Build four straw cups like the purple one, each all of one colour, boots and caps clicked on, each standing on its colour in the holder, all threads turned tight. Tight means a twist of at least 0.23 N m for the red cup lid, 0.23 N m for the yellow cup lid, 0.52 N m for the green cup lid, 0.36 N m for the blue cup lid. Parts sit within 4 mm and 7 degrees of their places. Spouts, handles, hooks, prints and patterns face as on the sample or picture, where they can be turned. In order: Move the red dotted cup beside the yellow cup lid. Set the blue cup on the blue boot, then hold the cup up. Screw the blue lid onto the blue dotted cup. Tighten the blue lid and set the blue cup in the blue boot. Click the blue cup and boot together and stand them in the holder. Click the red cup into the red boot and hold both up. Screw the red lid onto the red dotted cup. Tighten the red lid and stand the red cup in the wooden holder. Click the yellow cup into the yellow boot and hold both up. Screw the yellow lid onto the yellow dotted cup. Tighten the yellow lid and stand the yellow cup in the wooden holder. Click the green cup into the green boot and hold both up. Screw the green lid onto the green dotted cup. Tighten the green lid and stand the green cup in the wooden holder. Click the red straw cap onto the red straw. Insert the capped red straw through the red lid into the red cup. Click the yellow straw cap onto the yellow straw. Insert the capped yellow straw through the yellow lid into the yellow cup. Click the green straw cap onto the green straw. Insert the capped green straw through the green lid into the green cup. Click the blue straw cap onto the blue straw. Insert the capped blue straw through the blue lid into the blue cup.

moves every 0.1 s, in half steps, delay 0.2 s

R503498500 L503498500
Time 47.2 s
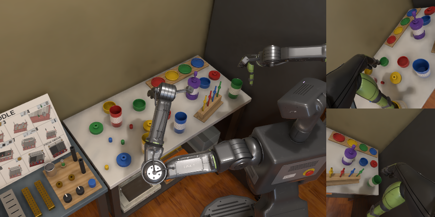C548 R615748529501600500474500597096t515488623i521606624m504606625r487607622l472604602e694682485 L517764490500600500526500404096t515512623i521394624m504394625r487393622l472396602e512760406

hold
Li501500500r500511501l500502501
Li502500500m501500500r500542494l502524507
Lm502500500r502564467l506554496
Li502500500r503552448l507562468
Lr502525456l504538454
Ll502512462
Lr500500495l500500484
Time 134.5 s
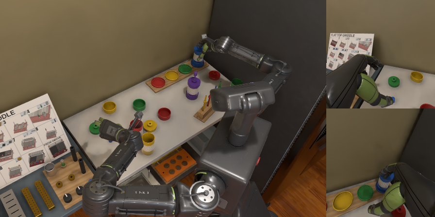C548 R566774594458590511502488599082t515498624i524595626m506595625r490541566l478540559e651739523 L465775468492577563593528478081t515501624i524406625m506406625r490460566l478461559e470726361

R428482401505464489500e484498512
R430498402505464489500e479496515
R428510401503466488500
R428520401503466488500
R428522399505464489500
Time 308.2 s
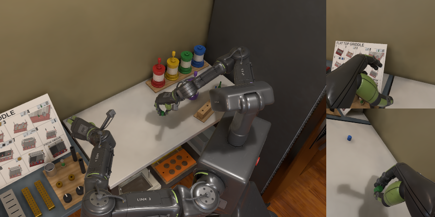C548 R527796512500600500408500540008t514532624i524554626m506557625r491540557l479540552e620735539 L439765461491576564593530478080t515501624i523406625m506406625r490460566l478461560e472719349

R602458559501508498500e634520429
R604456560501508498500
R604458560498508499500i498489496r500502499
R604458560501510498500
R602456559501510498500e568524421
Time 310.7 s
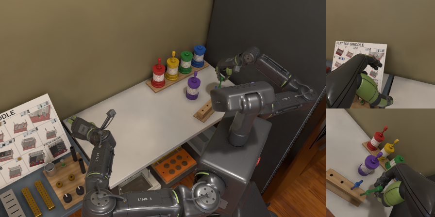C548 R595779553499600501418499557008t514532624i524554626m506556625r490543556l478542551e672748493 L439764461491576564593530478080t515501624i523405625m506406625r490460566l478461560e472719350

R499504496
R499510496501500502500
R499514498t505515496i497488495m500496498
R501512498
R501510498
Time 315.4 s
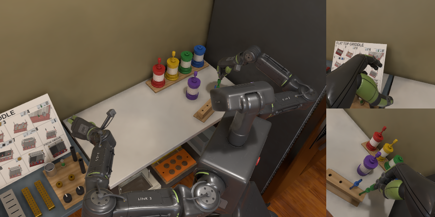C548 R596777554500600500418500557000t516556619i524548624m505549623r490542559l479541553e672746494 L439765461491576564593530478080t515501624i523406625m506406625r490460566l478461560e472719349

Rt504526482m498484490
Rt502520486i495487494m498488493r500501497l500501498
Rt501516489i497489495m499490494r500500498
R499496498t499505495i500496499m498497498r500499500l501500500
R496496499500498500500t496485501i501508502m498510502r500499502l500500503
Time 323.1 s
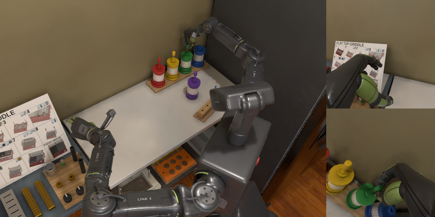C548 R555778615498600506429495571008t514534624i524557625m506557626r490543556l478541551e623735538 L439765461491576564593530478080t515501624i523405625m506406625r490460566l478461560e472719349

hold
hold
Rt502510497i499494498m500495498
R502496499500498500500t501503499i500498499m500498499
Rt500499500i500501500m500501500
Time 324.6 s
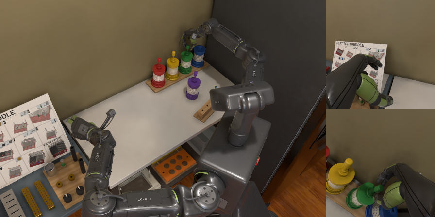C548 R555778615498600506429494570035t515522624i524572625m506572625r490541561l478540557e623735538 L439765461491576564593530478080t515501624i523405625m506406625r490460566l478461560e472719349

R499482496500502500500r500500502
R494468490500500500500r500500502
R481456470500498500500r500500502l501500501
R466450449498494499500
R450456426498492499500r500499501
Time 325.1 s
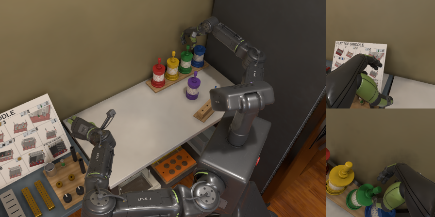C548 R553772611498600506428494570040t515519624i524575625m506574625r490541564l479540559e623735538 L439765461491576564593530478080t515501624i523405625m506406625r490460566l478461560e472719349

R436470408500490500500r500499501l500499501
R430486400501488498500
R429496397499488498500r500500501e487496503
R427504397498488499500e480496505
R428510399498490501500e474498505
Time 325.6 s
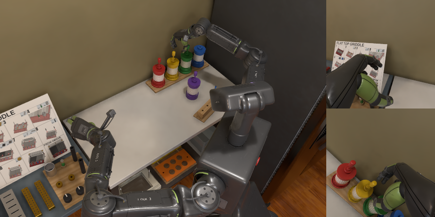C548 R537767589499600505422496563040t515519624i524575625m506574625r490540566l479539560e623734538 L439764461491576564593530478080t515501624i523406625m506406625r490460566l478461560e472718349

R430520400498490499500e467504507
R430528400498488499500e460504510
R432536402498488499500e454506510
R432542402498488499500e447508510
R433544405498490499500e444512507
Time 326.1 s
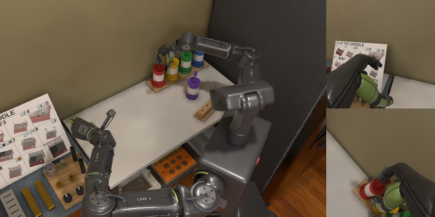C548 R518774563499600504416497555040t515519624i524575625m506574625r490540566l479539560e615734540 L439764461491576564593530478080t515501624i523405625m506406625r490460566l478461560e472718349

R432542402500490500500e432510506
R433542405500490500500
R434542403498488499500
R434544403498488499500
R433544405500490500500
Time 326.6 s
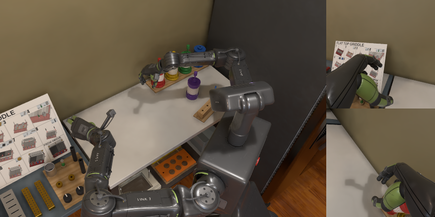C548 R499786538499600503411498546040t515519624i524575625m506574625r490540566l479539560e597738541 L439765461491576564593530478080t515501624i523405625m506406625r490460566l478461560e472719349

R433544405500490500500e410524481
R433544405498490499500e411520477
R433544405498488501500e409526469
R435544405500488500500e409532460
R433540405499490502500e413526455
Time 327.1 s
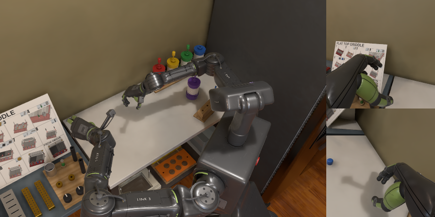C548 R481799512500600501407499537040t515519624i524575625m506574625r490540566l479539560e573744536 L439765460491576564593530478080t515501624i523406625m506406625r490460566l478461560e472719349

R435544405500490500500
R438542410500490500500
R444536418498490499500
R459528439
R474516460499496502500
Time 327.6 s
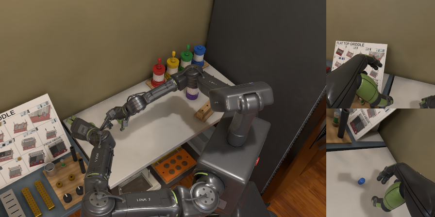C548 R463811488501600501404500528040t515519624i524575625m506574625r490540566l479539560e551752522 L439765460491576564593530478080t515501624i523405625m506406625r490460566l478461560e473719349

R490506483
hold
hold
hold
R502498501
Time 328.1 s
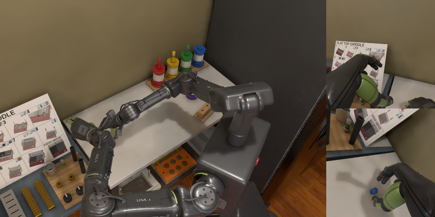C548 R459813482500600501403500526040t515519624i524575625m506574625r490540566l479539560e547754518 L439764460491576564593530478080t515501624i523406625m506406625r490460566l478461560e473719349

hold
R502498501
R503500503
hold
R501498502
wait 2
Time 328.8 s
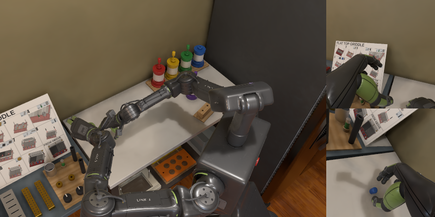C548 R459814483500600501403500526040t515519624i524575625m506574625r490540566l479539560e548754518 L439765460491576564593530478080t515501624i523406625m506406625r490460566l478461560e473719349

R502502501t500504500i500496500m500496500
R504510501
R504522501i500496500m500496500e497506495
R502528501t500503500i500496500m500496500
R502526501i500496500m500496500
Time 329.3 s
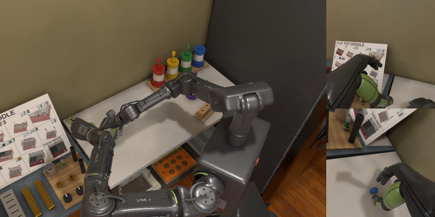C548 R459816483500600501403500526033t515523624i524571625m506571625r490540566l479539560e548755517 L439764460491576564593530478080t515501624i523405625m506406625r490460566l478461560e473719349

R504520499t500503500i500496500m500496500
Ri500496500m500496500
R502500501t500503500i500496500m500496500
Rt500503500i500496500m500496500
Ri500496500m500496500
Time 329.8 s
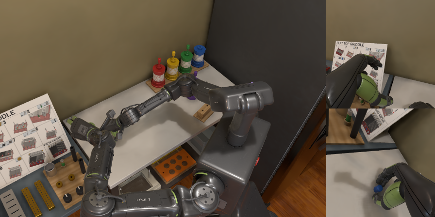C548 R459821483500600500403500526024t515526624i524565625m506564625r490540566l479539560e548757517 L439765460491576564593530478080t515501624i523405625m506406625r490460566l478461560e472718349

Rt500503500i500496500m500496500
Rt500500501i500496500m500496500
Rt500498500i500495500m500496500
Ri500495500m500495500
Ri500495500m500495500
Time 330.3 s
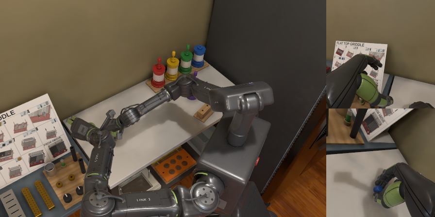C548 R459821483500600500403500526016t515528624i524559625m506558625r490540566l479539560e548757517 L439765460491576564593530478080t515501624i523405625m506406625r490460566l478461560e472718349

Ri500495500m500495500
R502498501500498500500i500495500m500495500
R506492502t500505499i499499499m500499499l500500499
R515484506t501512498i499498498m500498498r500500497l501501498
R533472515500502500500t501517496i498496497m500497497l501500497
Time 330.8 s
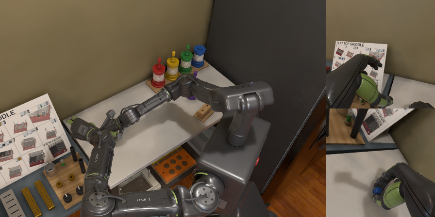C548 R459820483500600501403500525012t515525624i524552626m506552626r490540566l479539560e548757517 L439765460491576564593530478080t515501624i523405625m506406625r490460566l478461560e472718349

R560464529500504500500t501514497m500495497r500500497l501500497
R584460540499504502500t501513497i498492498m500492497r500500497l501500497
R603460547500504500500r500500497e584474563
R610462551500504500500r500500497l500500498e594470559
R612464552500504500500m499493496r500500497l500500498e603470554
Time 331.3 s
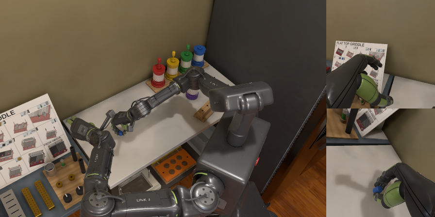C548 R476812491499600501404499528009t515529624i524554625m507553625r490540561l480539556e562752529 L439765460491576564593530478080t515501624i523405625m506406625r490460566l478461560e472719349

R612466552499504498500
R612464552499504498500r500501497l500501498
R610462551501504498500
R610464551501504498500
R610464551501504498500t502514496r499501499l500501499
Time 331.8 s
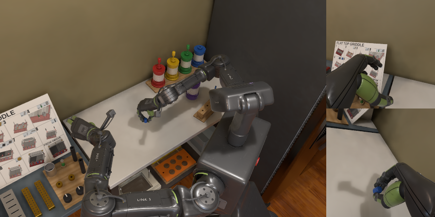C548 R506802506499600501405499532009t515529624i524553626m506553625r491541558l479540553e593745540 L439764461491576564593530478080t515501624i523406625m506406625r490460566l478461560e472719349

R612464552500504500500
R613464550500504500500
R613464550499504498500r500501499l500501499
R611462549499504498500
R608462551500504500500
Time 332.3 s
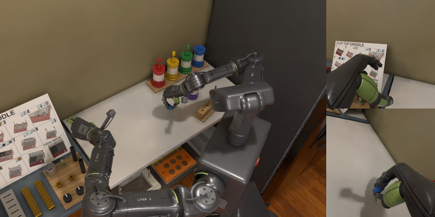C548 R536793520499600501407499536009t515529624i524553626m506553625r490542557l478541552e632736535 L439764461491576564593530478080t515501624i523406625m506406625r490460566l478461560e472719349

R608464551500504500500e623482414
R611464549501504498500e607484405
R611464549501504498500e594486401
R613464550501504498500e575486402
R605464548500504500500e558494412
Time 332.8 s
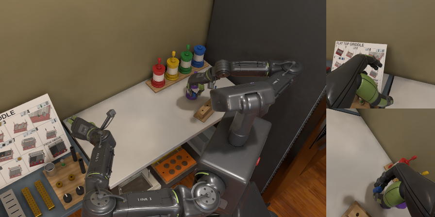C548 R568783535499600501408499540009t515529624i524553626m506553625r490542556l478542551e663730511 L439765461491576564593530478080t515501624i523405625m506406625r490460566l478461560e472719349

R596472543e543502427
R578484534500502500500e527508447
R550496522
R524502511
R510500503
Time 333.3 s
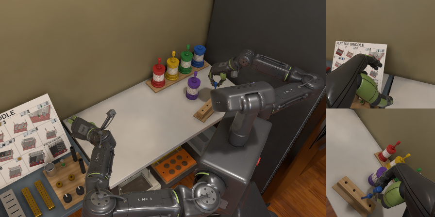C548 R588778544498600500409498542009t515529624i524553626m506553625r490542556l478542551e673731494 L439764461491576564593530478080t515501624i523405625m506406625r490460566l478461560e472718349

R501498498501500498500
hold
hold
R501498496
hold
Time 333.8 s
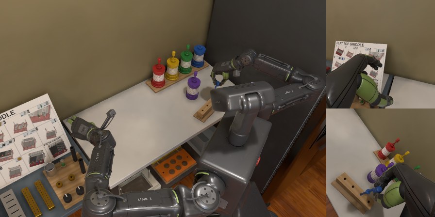C548 R589779545499600501409499542009t515529624i524553626m506553625r490542556l478542551e673731493 L439764461491576564593530478080t515501624i523405625m506406625r490460566l478461560e472718350

R497500497
R492502500
R490504499
R492504498
R497508497
R501512498
R501514498
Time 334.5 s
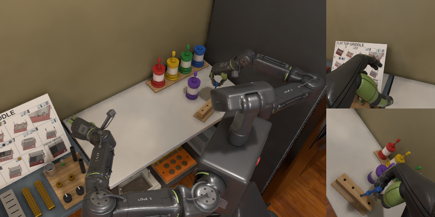C548 R587780545499600501409499542009t515529624i524553626m506553625r490542556l478542551e673730495 L439764461491576564593530478080t515501624i523405625m506406625r490460566l478461560e472718350

R501512498
R501506498
hold
hold
hold
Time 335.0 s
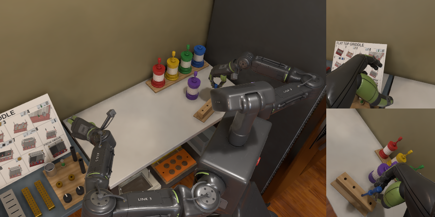C548 R587783545499600501409499542009t515529624i524553626m506553625r490542556l478542551e673730495 L439764461491576564593530478080t515501624i523405625m506406625r490460566l478461560e472718350

hold
R499498496
R498498493
Rm500494497r500501500
hold
R501496498
hold
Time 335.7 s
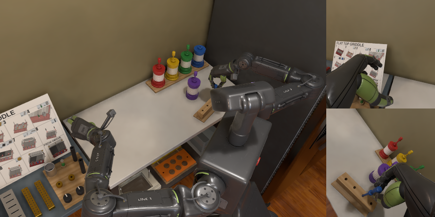C548 R587783544499600501409499542009t515529624i524553626m507553625r490543556l478542551e673730495 L439764461491576564593530478080t515501624i523405625m506406625r490460566l478461560e472718350

Rt501508498i499496498m499496498
Rt500501500i500499500m500499500
R501492496500498500500t500498500i500502500m500502500
R501480496500500500500t500496500i500504500m500504500
R503470497t500493500i500512500m500513500r500499502l500499501
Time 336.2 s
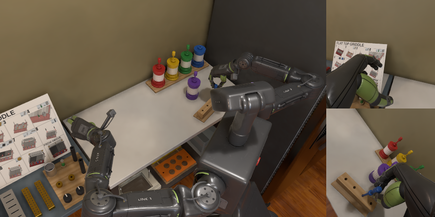C548 R587782544499600500409499541013t515527624i524555626m507555625r490543556l478542551e673730495 L439764461491576564593530478080t515501624i523406625m506406625r490460566l478461560e472718350

R504466495i500514499m500513500r500498503l500498504
R505474495498500499500t500499500i500509500m500509500r500497504l500499503
R503486497t500504500r500499506l501499505
Rt500505500r500500504
Ri500499500m500499500r500500503l500500503
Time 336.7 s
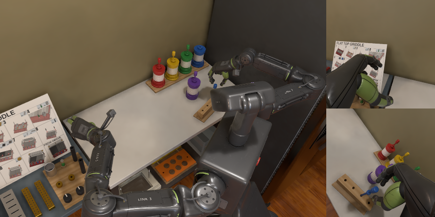C548 R588777544500600500409500542028t515524624i524568626m507567625r490540562l478540556e673730494 L439764461491576564593530478080t515501624i523405625m506406625r490460566l478461560e472718350

Rr500500502l500500502
R498498499t500505500i500494500m500495500r500499503l500499503
R496500501m500495500
R495500503500498500500t500504500i500494500m500495500
R495500503500500500500t500504500i500494500m500495500
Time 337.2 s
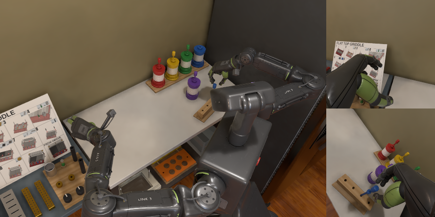C548 R587777545500600500409500542017t515530624i524562626m506563625r490540566l478539560e673729495 L439764461491576564593530478080t515501624i523405625m506406625r490460566l478461560e472718350

Rt500504500i500494500m500495500
R498498499502500501500t500504500i500494500m500495500
Rt500504500i500493500m500495500
R501498498500500500500t500504500i500494500m500495500
R501500496t500504500m500495500
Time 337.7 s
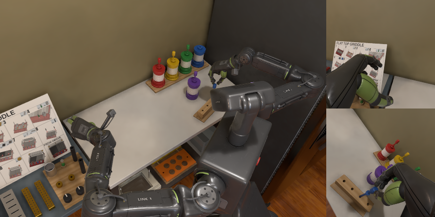C548 R587777545499600500409499542005t515535624i524555626m507556625r490540566l478539560e672729496 L439764461491576564593530478080t515501624i523406625m506406625r490460566l478461560e472718350

R501504498t500505500m500496500
R501508498t500505500e502508499
R501516498
R499522496t501512495i498494497m499493496r500501499l501500499
R501528496t503526488i496487494m499489494r500500498l501501498
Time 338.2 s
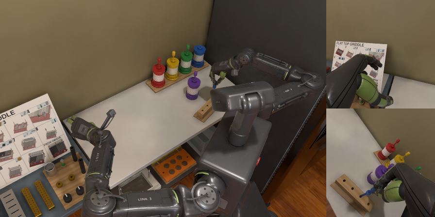C548 R587779545499600500409499542000t515540625i524551626m506550625r490540566l478539560e672730496 L439764461491576564593530478080t515501624i523405625m506406625r490460566l478461560e472719350

R503534497t507545470i492475486m497479487r500500497l501500497
R502538499t507541473i491476487m499483489r500500497
R501540502i491476487m500485490r500500497l500500497
Rt506526481r500500497
R498520499t506524483i492480488m499490494r500500497l500500498
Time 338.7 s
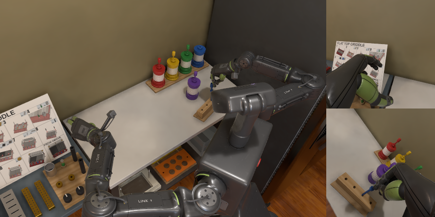C548 R587782545498600501409498542000t515558616i524546624m505539618r490540562l479539557e673730495 L440764460491576565593530478080t515501624i523406625m506406625r490460566l478461560e472719350

R495484503t506524483i492481489m499492495l500501498
R499456498t505521486i494486492m499495497r500501498l500501498
R502450494t504518489i494485493m499496498r500501498l501501498
R502460494t505522485i493483491m499493496r499501498l500501498
R501478498i494485491m499494496
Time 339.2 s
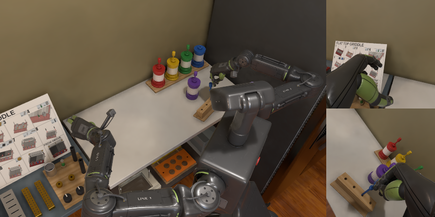C548 R587778545499600500409500542000t515555618i524547625m505539619r491541558l479540553e672730496 L439764461491576564593530478080t515501624i523405625m506406625r490460566l478461560e472719349

Rt503516491i495488493m500498498r499501499e499506502
Rr500501500l500500501
Rt506525483i495484491m499493495
R501498496t506521485i496486492m500494496r500501501
R500498494t502503496i500499499m500507502r500500503l501499502
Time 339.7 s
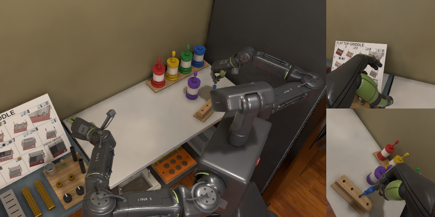C548 R587776545499600500409500542000t515556618i522546623m505539618r490542558l478541553e672730496 L439764461491576564593530478080t515501624i523405625m506406625r490460566l478461560e472719349

Rt499479505i503515502m500524506r500499504l501498503
R498498493t499468506i504521503m499530506r500497505l500499502
R498500491t498468507r500498504l500500502
R498504491t497468507i504519504m499526508r500499503l500500502
R498512493t497482503i500509501m501513504r500500502
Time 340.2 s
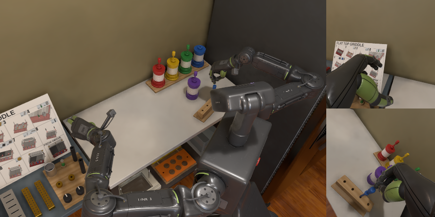C548 R586777544500600500409500542015t514534622i526564626m504564623r490539564l478540556e673730495 L439764461491576564593530478080t515501624i523406625m506406625r490460566l478461560e472719349

R500526494t500495501m501503501l500500502
R501532496i498501500m501500501r500501501
R501528498i499500500r500501501l500500502
R501518498
Rt501501500i499499499m501499500
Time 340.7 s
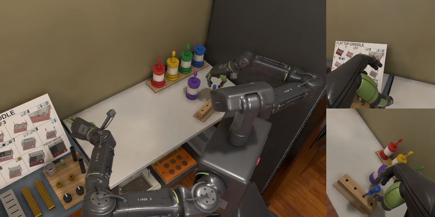C548 R586783544499600500409500542030t513524624i525569626m505570625r490540566l478539559e673730495 L439764461491576564593530478080t515501624i523405625m506406625r490460566l478461560e472719349

Rl501500500
R499498498t501501501
Ri499500500
Rt501503501i499495500m500496501
R501496496t501505500
Rt500506500i500495500m500496500
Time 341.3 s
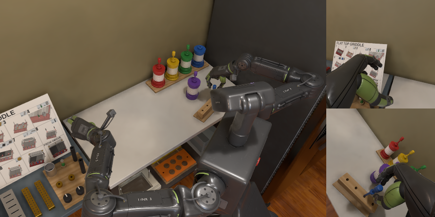C548 R586784544499600500409500542028t514525624i524568625m506569625r490540566l479539559e673730495 L439764461491576564593530478080t515501624i523406625m506406625r490460566l478461560e472719349

Rt500505500i500495500m500494500
Rt500504500i500495500
Rt500505500i500494500m500495500
Rt500503500i500498500m500494500
Rt500500499i500500499m500494500
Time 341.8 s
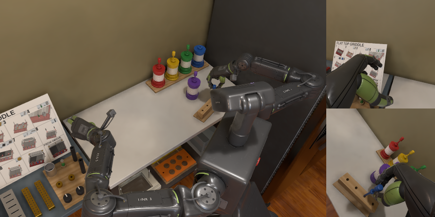C548 R586784543499600500409500542013t515532625i524560626m506561626r490540566l479539559e673730495 L439764461491576564593530478080t515501624i523405625m506406625r490460566l478461560e472719349

R499490496t501505498i500496499m500499499
R499476496t501512497i499494499m500498498r500500498l500500499
R501452498r500500497l500500497e503502497
R501422498500502500500t501512497i499494498m500496498e497500503
R500406508500506500500i499493497m500495497r500500497e495494511
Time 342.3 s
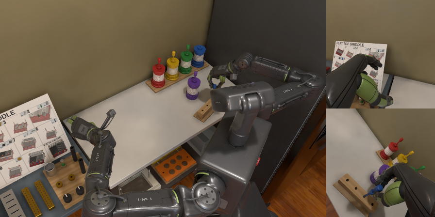C548 R586781543500600500409500542011t515533625i524559626m506559626r490540565l479539559e673730495 L439764461491576564593530478080t515501624i523406625m506406625r490460566l478461560e472719349

R496412530500514500500t501512496m500494497r500500497l501501498e486488527
R492432560500524500500t501514495i498492497l501501498
R488452590499536502500t502515495m499494497r500500497l501501498
R486468610499546502500i498492497l500500498
R483476620499550502500t502515495r500501497l500500498
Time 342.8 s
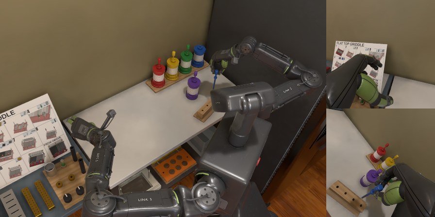C548 R585760553499600500416499554010t515534624i524558626m507559625r490540561l479540555e668727503 L439764460491576564593530478080t515501624i523405625m506406625r490460566l478461560e472719349

R483476622501550502500l500500498
R485476622501550502500
R485476622501552502500m500494498r499501498l500501499
R486476625503552503500
R486476625504552501500
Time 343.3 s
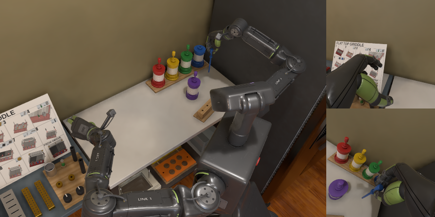C548 R581754586497600499448499586009t515535624i524558625m506559625r490541558l479541552e651726522 L439764461491576564593530478080t515501624i523406625m506406625r490460566l478461560e472719349

R487478623502552501500i498491497r500502499l500501499
R486482617502550501500e363536562 Le499502502
R488486604502544501500
R489486584502536501500
R493496554502526499500
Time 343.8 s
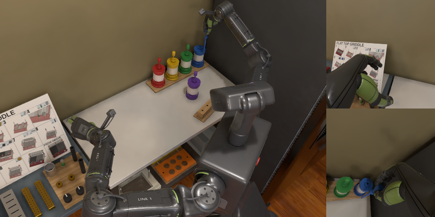C548 R576749622494600501496499600009t516535624i524558625m506558625r490543556l478542551e619734539 L439765461491576564593530478080t515501624i523405625m506406625r490460566l478461560e472719349

R498498529505514497500
R501498511
Rt500514496
hold
R501496498
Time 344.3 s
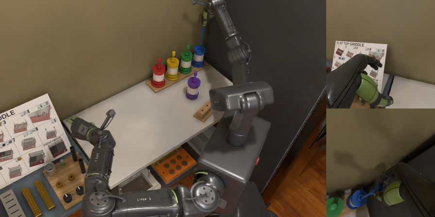C548 R575749630495600503509498600009t516535624i524558625m506558625r490543556l478542551e607732541 L439764461491576564593530478080t515501624i523406625m506406625r490460566l478461560e472719349

hold
hold
hold
R501500496
R499504496499500502500
